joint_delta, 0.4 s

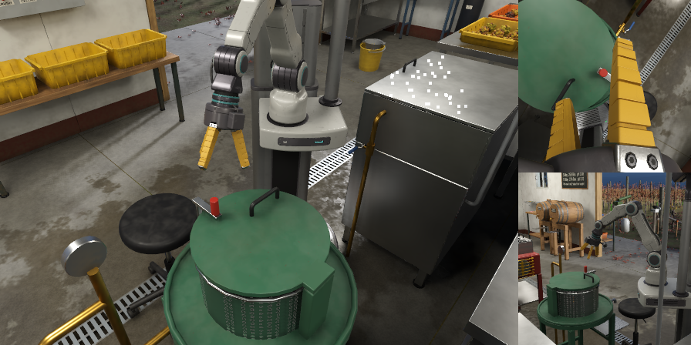R joints 25 24 100 32 -30, 518 -209 1087, 36 -17 -92, 6 -98 20, 101. Torso joints 539. Camera 1229 -108 1598, -80 0 -60, 1 100 -1

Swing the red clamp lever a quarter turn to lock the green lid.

R499501502498501500
